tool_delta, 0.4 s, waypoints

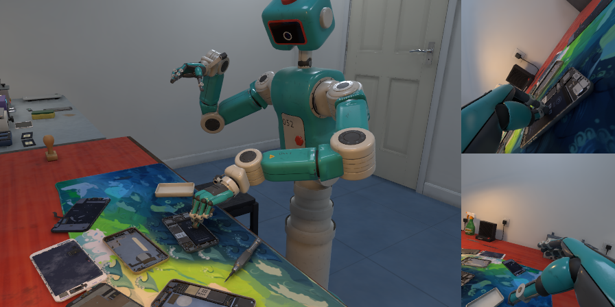R -112 110 934, -4 60 -80, -86 -43 -28, 63, tips 10 -8 81, 14 69 82, 3 70 83, -8 70 80, -19 69 68. L -71 342 599, -36 88 -30, 68 47 56, 0, tips 6 -33 81, 13 -30 82, 4 -29 47, -6 -27 42, -14 -26 38. Camera 1108, 0 31 95, 100 1 0

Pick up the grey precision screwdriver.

R500500500500500500500 L495527488500500500500t504496499i499505498m500500497r500499498l501500499
